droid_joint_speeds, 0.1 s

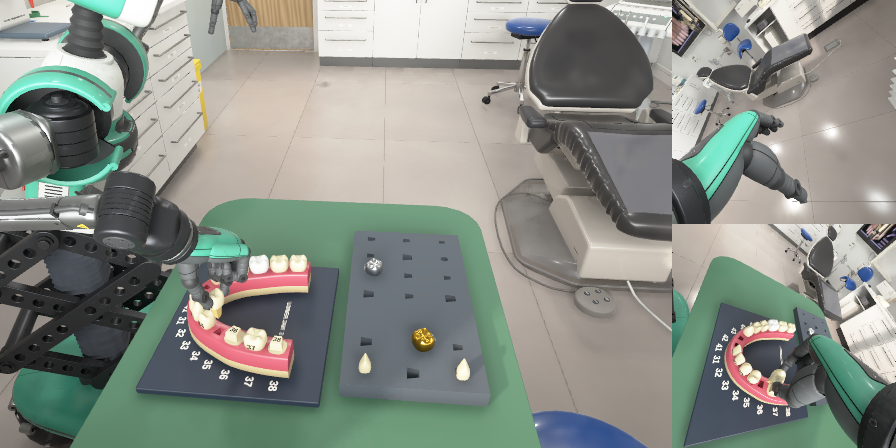R joints 101 127 -78 109 129 -77 -65, 317 -515 125, 1 0 -100, 71 70 0, 8, tips 15 30 124, 15 62 125, 7 45 63, -10 43 56, -22 42 51. L joints 9 76 60 118 87 -105 16, 407 435 279, 0 0 -100, -100 0 0, 96, tips 15 12 123, 21 -106 124, 4 -106 125, -13 -107 122, -28 -104 102. Torso joints 112. Base. Camera 365 -1063 584, 18 82 -55, 97 -22 -1

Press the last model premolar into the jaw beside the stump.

[0.00, 0.04, -0.12, 0.05, -0.02, 0.10, -0.07, 1.00, 0.000, 0.000, 0.000, 0.000, 0.000, 0.000, 0.000, 0.000, 0.000, 0.000, 0.000, 0.000, 0.000, 0.000, 0.000, 0.00, -0.01, 0.01, 0.01, 0.00, -0.01, 0.00, 0.00, 0.000, 0.000, 0.000, 0.000, 0.000, 0.000, 0.000, 0.000, 0.000, 0.000, 0.000, 0.000, 0.000, 0.000, 0.000, 0.000, 0.000, 0.000, 0.00]
